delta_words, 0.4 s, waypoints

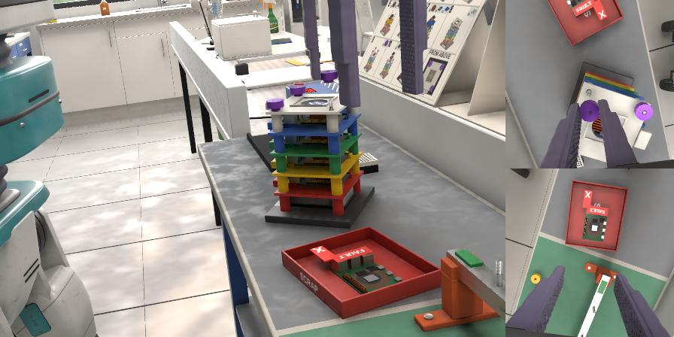R 118 130 631, 0 100 0, 92 0 38, 64. L 91 148 888, 0 100 0, -100 0 -5, 23. Base. Camera 379, -3 30 95, 99 11 0

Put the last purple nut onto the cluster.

R right 0 L down 13 near 9 ccw 13 close 23
